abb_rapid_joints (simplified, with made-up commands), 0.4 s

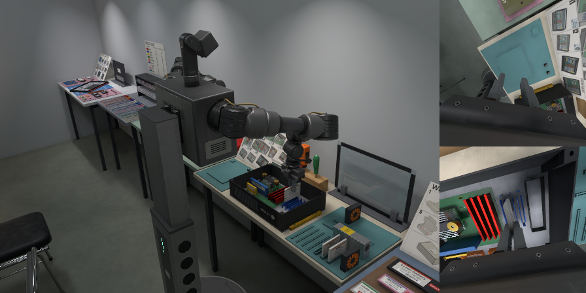R joints 78 19 -112 97 -65 -14 -14, 456 -148 108, -1 0 -100, 3 -100 0, 6. L joints 101 59 -123 130 -68 -11 -150, 373 374 232, 0 0 -100, 80 -61 0, 33. Torso joints 879. Base. Camera -601 -1277 1054, 46 78 -42, 84 -53 -7
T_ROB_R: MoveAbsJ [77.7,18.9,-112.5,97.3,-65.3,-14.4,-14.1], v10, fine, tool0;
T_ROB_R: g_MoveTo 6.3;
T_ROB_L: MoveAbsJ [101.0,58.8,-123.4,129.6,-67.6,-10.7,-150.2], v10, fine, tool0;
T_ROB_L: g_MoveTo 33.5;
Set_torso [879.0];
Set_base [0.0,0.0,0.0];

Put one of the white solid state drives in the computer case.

T_ROB_R: MoveAbsJ [76.1,15.6,-112.4,92.7,-64.6,-14.7,-14.6], v80, fine, tool0;
T_ROB_R: g_MoveTo 0.0;
T_ROB_L: MoveAbsJ [101.0,58.8,-123.4,129.6,-67.6,-10.6,-150.2], v10, fine, tool0;
Set_base [0.1,0.0,0.0];
